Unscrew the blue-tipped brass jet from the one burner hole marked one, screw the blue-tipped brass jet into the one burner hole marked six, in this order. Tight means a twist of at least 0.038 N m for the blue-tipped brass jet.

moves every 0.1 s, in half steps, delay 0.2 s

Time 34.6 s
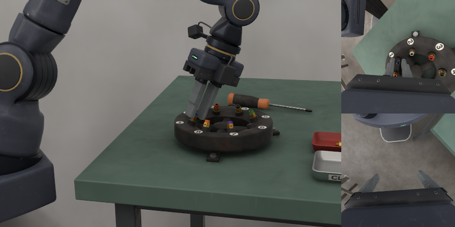C518 R421531422500600500589500546110e344482436 L509588526463593494585537538019e468487522

L498498502460598494500
L498498500460600494500
L498500500460598494496
L498498502460598494500
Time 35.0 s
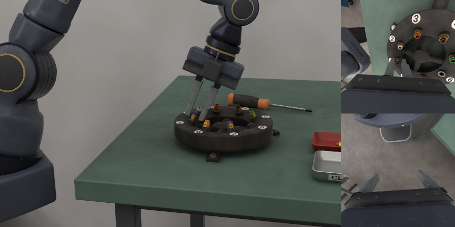C518 R421531422500600500589500546110e344482436 L509588526463593495586533460019e468487524

L498498502464588495500
L498498500476554495496
L498498502492520498500
L498498500498504500497
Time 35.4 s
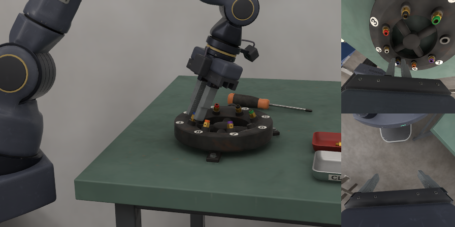C518 R421531422500600500589500546110e344482436 L509588526463593495546514412011e468487525

hold
L498498500500498500497
hold
L498498500502492498500
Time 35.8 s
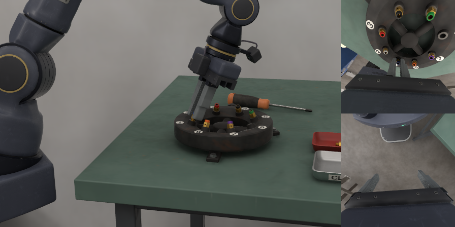C518 R421531422500600500589500546110e345482436 L509588526462593495545513412010e468487525

L498498500516458501500
L498498500530424504500
L498498500538408506500
L498498500540402506500
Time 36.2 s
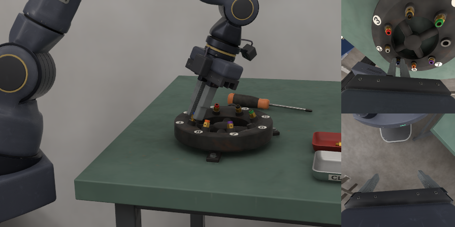C518 R421531422500600500589500546110e345482436 L509588526463593495569524431010e468487524

L498498500538402506500
L498498500538404506500
L498498500540404506500
L498498500540404506500
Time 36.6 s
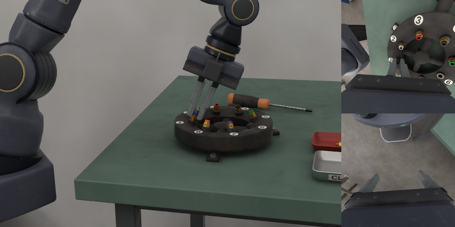C518 R421531422500600500589500546110e345482436 L509588526463593494593538504010e468487523

L498498500538404504500
L498498500538404504500
L498498500538404506500
L498498500538402506500
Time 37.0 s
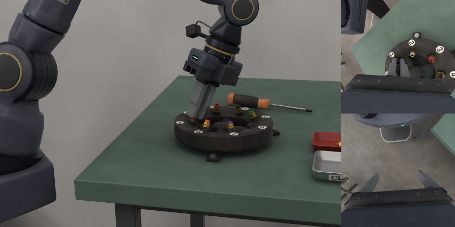C518 R421531422500600500589500546110e345482436 L509588526463593495561528574010e468487521

L498498500538404506500
L498498500538404506500
L498498500540404506500
L498498500540402506500
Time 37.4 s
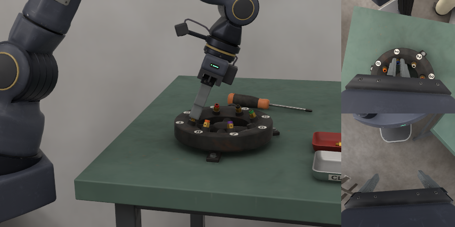C518 R421531422500600500589500546110e345482436 L509588526463593495492503600010e468487520

L498498500538404504500
L498498500538402504500
L498498500538404506500
L498498500538404506500
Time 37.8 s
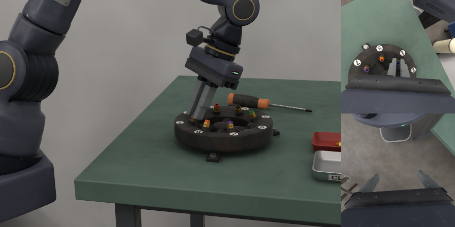C518 R421531422500600500589500546110e345482436 L509588526463593495428475565010e469487518

L498498500538404506500
L498498500540402506500
L498498500540404506500
L498498500536410503500
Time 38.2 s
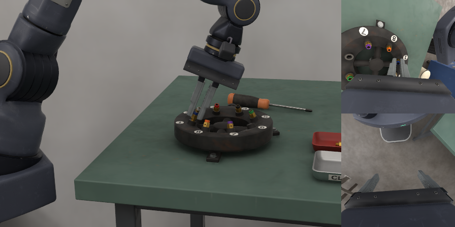C518 R421531422500600500589500546110e345482436 L509588526462592495408462491010e469487515

L500496502522446502500
L500492502506482501500
hold
L498496502500500498500
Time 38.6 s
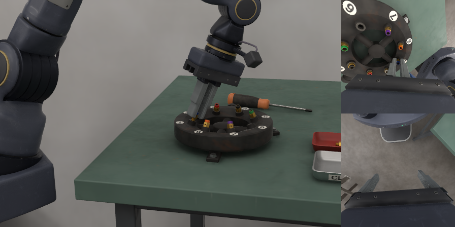C518 R421531422500600500589500546110e344482436 L509588526462592495422465447010e470487513

hold
L496498499500500500500
L498496500
L502490502
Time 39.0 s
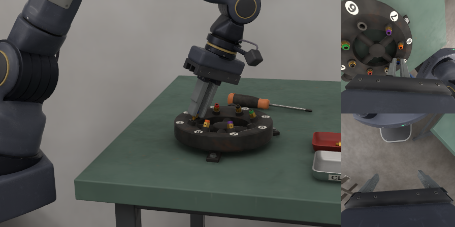C518 R421531422500600500589500546110e344482436 L509587526463593495422466447010e469487513

L504484503
L508480502498500491500
L514478501495498483500
L525478497493498474500
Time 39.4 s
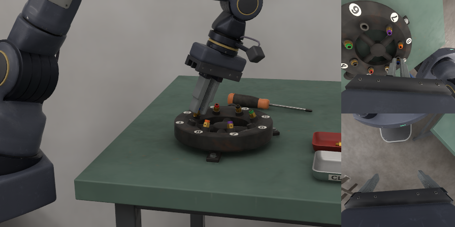C518 R421531422500600500589500546110e344482436 L511585526465594494421467447010e468486514

L540478494492498468500
L545484491491498465500
L549492489491498464500
L547498487491496464500
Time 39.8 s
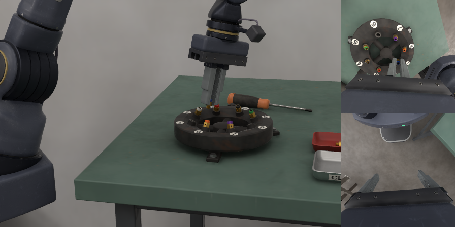C518 R421531422500600500589500546110e345482436 L519581525487598488417483447010e460483520

L547504487491496464500
L546510487491498464500
L542518486491498465500
L529520489491498472500
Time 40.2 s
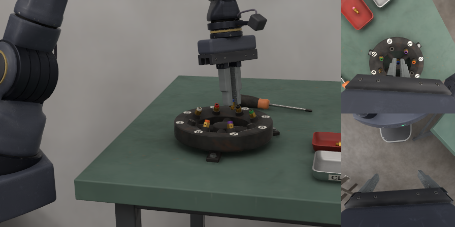C518 R421531422500600500589500546110e345482436 L530582522514597481416502446010e457482523

L515518495496498479500
L507512497498498487500
L500508498
hold
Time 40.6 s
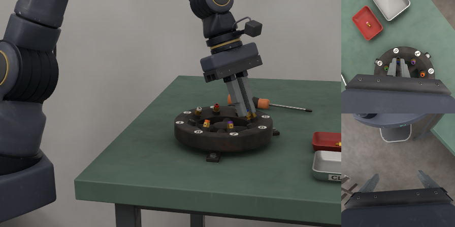C518 R421531422500600500589500546110e345482436 L535586520530593478418513445010e458482523

hold
hold
L498500500
L500504500
L500506500
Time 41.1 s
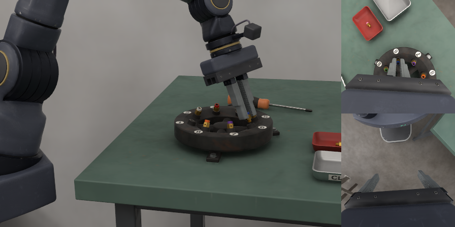C518 R421531422500600500589500546110e345482436 L535587520530593478418513445010e458482523

L500504500500502500500
L498500500505514497500
L498500500510530492500
L498500500515548489500
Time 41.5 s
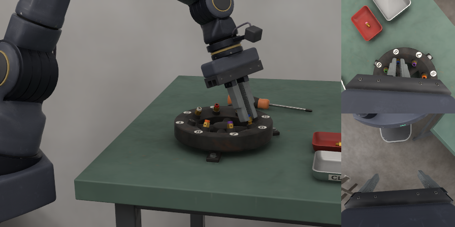C518 R421531422500600500589500546110e344482436 L535588520530593478416515449010e460482522

L498500500522564484500
L498500500526582481500
L498500500531596478500
L498500500531602476500
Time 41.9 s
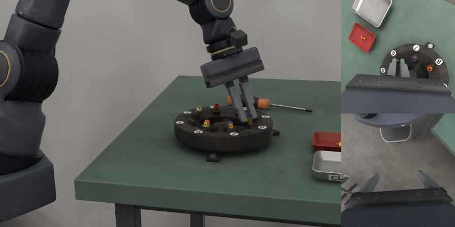C518 R421531422500600500589500546110e345482436 L535588520530593478405530496010e459482522

L498500500534604474500
L498500500534602474500
L498500500531600476500
L498500500533602476500
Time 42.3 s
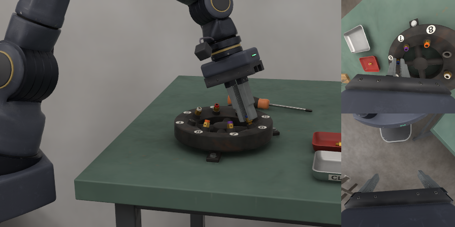C518 R421531422500600500589500546110e345482436 L535588520530593478438537569010e459482523

L498500500533602476500
L500500500533600476500
L500500500533602476500
L500500500533602476500
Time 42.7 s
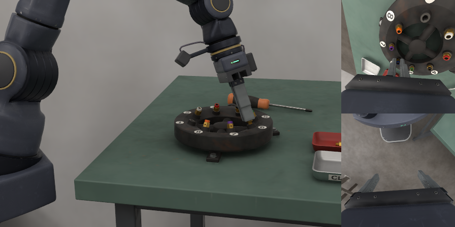C518 R421531422500600500589500546110e345482436 L535588520530593478512519597010e459483524

L500500500534604474500
L500500500532604474500
L500500500531600476500
L500500500533600476500
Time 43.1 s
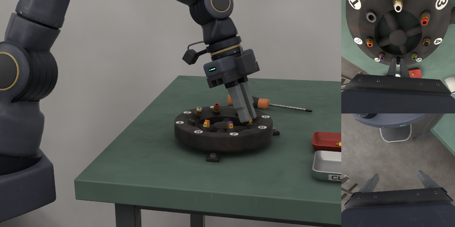C518 R421531422500600500589500546110e345482436 L535588520530593477579489560010e459483525

L500500500534600474500
L500500500532602474500
L500500500531596478500
L498496502519558485500
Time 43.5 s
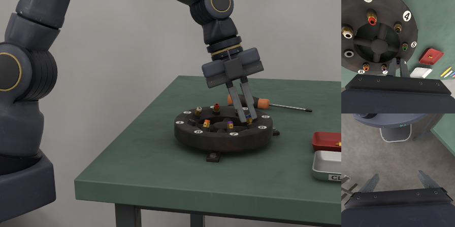C518 R421531422500600500589500546110e345482436 L535588520530593477593466484010e459483525

L498492502505520493500
hold
L496492501
hold
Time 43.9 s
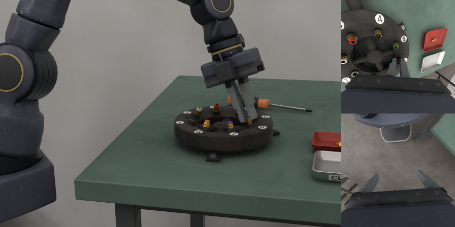C518 R421531422500600500589500546110e345482436 L536588520530593477583463458010e459483525

hold
L498494502
L498498502500500500509
hold
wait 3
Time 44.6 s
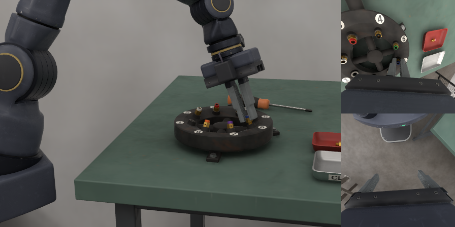C518 R421531422500600500589500546110e344482436 L536588520530593477583463458019e459483525

hold
L496498499486456509500
L496498497471414521500
L496498497467398524500
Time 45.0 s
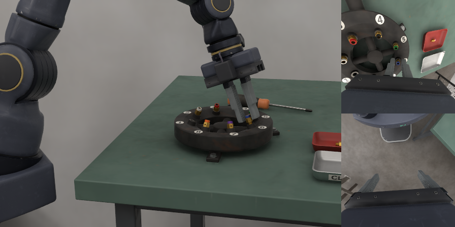C518 R421531422500600500589500546110e345482436 L536588520530593477589464470019e459483525

L498498502469398524500
L498498502466398526500
L498498502466396526500
L498498500467400524500
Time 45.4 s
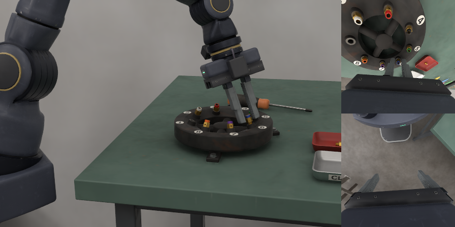C518 R421531422500600500589500546110e345482436 L535588520530593477585484550019e459483525

L498498502467398524500
L496498501467396524500
L496498501467398524500
L498496500467398524500
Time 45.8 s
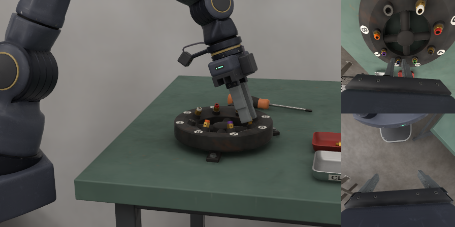C518 R421531422500600500589500546110e345482436 L535589520530593478526514595019e459483524

L498498500466398526500
L498498500466396526500
L498498502467398524500
L498496502467398524500
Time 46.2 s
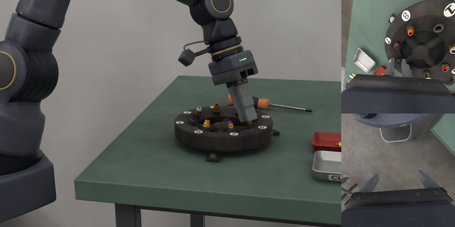C518 R421531422500600500589500546110e345482436 L536589519530593478449535579019e459483524

L496498501467398524500
L498498502467398524500
L498498500467398524496
L498496500467398524500
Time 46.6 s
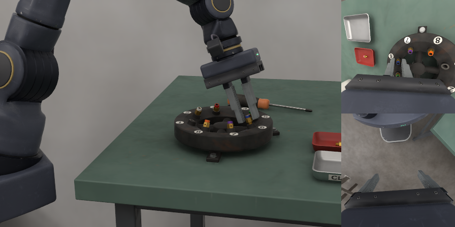C518 R421531422500600500589500546110e345482436 L535589519530593478406533510019e459483523

L498498502469404522500
L498498502481442515496
L498498500493480505500
L496498501500498500497
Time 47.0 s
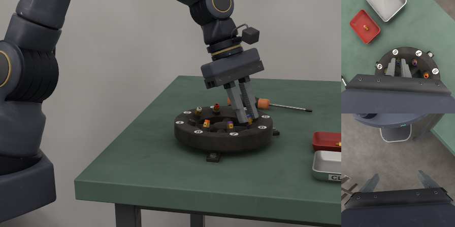C518 R421531422500600500589500546110e345482436 L536588519530593477417513446011e460483522

L496498501
hold
L496498501500500500500
L496498501502506498500
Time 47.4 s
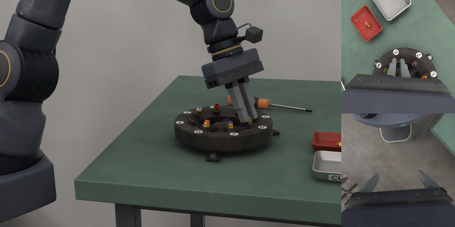C518 R421531422500600500589500546110e345482436 L536588519530593478418513445010e460483522

L496498501515542489500
L496498501526582481500
L496498501531600476500
L496498501533604476500
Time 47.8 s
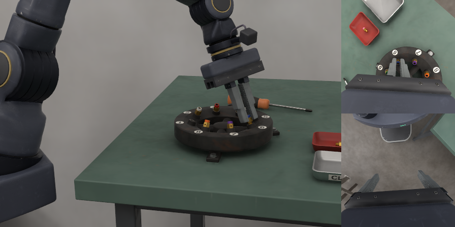C518 R421531422500600500589500546110e344482436 L536588519530593478406524475010e459483523

L496498501533604476500
L496498501533604476500
L496498501534602474500
L496498501534602474500
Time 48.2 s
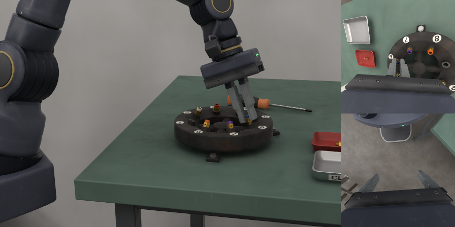C518 R421531422500600500589500546110e344482436 L535589519530593477424537553010e459483523

L496498501533602476500
L496498501533600476500
L496498501533600476500
L496498501533604476500
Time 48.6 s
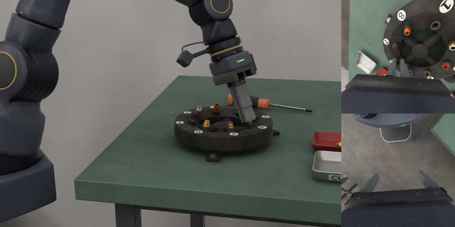C518 R421531422500600500589500546110e344482436 L535589519531593478492526596010e459483524

L498498502533600478500
L498498502533600476500
L498498502534604474500
L498498502533602476500
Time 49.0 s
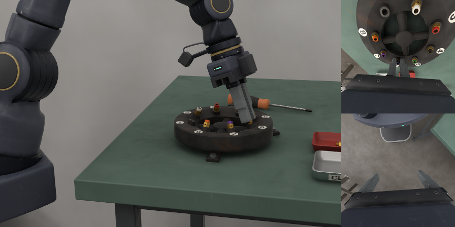C518 R421531422500600500589500546110e344482436 L535589520530593478565497576010e459483525

L498498502533602476500
L498498502531600476500
L498498502531600476500
L498498502531594478509
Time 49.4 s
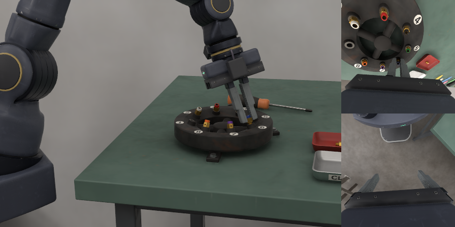C518 R421531422500600500589500546110e344482436 L536589520530593477595470504010e459483525

L498498502519560485500
hold
L496498501502502498500
hold
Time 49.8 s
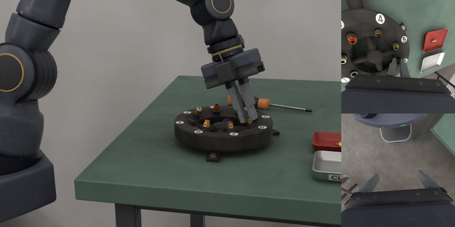C518 R421531422500600500589500546110e345482436 L536589520530593477583463458019e459483525

hold
hold
hold
L498496500485456511500
L498496500471414521500
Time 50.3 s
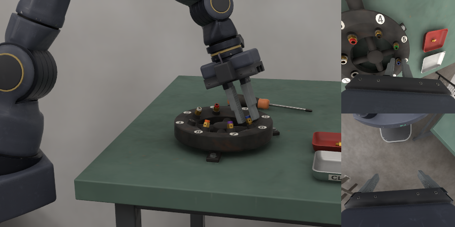C518 R421531422500600500589500546110e345482436 L535589520530593478583463458019e459483525

L498498500467398524500
L498498500467398524500
L498498502467398524500
L498496502467398524500
